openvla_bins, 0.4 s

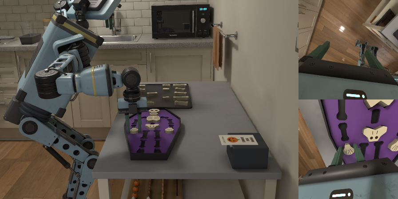R -60 114 1344, 4 95 32, 100 -6 6, 33. L -269 -487 2272, 3 95 31, 32 29 -90, 110. Base. Camera 555, -3 -95 -31

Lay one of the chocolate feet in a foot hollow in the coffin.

128 120 126 128 128 128 111 128 128 128 128 128 128 255 128 128 128
